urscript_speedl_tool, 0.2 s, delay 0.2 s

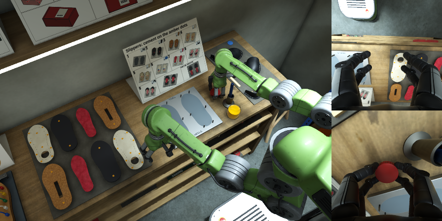R 254 1168 872, 0 100 1, 18 1 -98, 33, tips 19 -24 146, 18 24 146, -18 25 146, -18 -25 146. L -34 1009 466, 0 100 1, -86 0 -52, 73, tips 18 45 147, 18 -45 147, -18 -45 147, -18 44 147. Base. Camera 1192, 0 84 54, 100 0 0

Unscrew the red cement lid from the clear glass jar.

speedl(in_tool([0.004, 0.001, 0.019, -0.04, 0.03, 0.02]), a=5) # right
rq_move(218) # right
set_thumb([0.000, 0.000, 0.000]) # right
set_index([0.000, 0.000, 0.000]) # right
set_middle([0.000, 0.000, 0.000]) # right
set_ring([0.000, 0.000, 0.000]) # right
speedl(in_tool([0.000, 0.000, 0.000, 0.00, 0.00, 0.00]), a=5) # left
rq_move(107) # left
set_thumb([0.000, 0.000, 0.000]) # left
set_index([0.000, 0.000, 0.000]) # left
set_middle([0.000, 0.000, 0.000]) # left
set_ring([0.000, 0.000, 0.000]) # left
set_base([0.000, 0.000, 0.00])
